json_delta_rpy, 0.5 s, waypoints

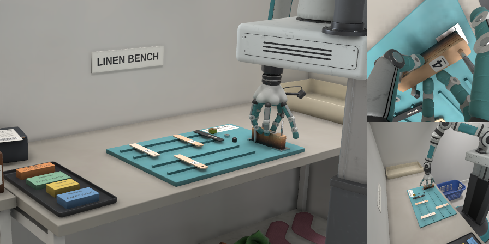R 401 -370 64, 0 0 -100, 23 97 0, 27, tips 0 -22 147, 89 -29 145, 13 17 146, -12 18 146, -90 -29 145. Camera -512 1264 596, 59 -77 -27, -79 -61 3

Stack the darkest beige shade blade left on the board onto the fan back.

{"arm": {"position": {"x": 25.8, "y": 38.5, "z": 38.2}, "grip": 0.24, "thumb": {"thumb_x": 0.0, "thumb_y": -5.2, "thumb_z": -0.1}, "index": {"index_x": 20.0, "index_y": -6.0, "index_z": -12.7}, "middle": {"middle_x": 3.6, "middle_y": 4.6, "middle_z": 0.0}, "ring": {"ring_x": -3.5, "ring_y": 4.6, "ring_z": 0.2}, "little": {"little_x": -21.0, "little_y": -7.0, "little_z": -14.7}}}
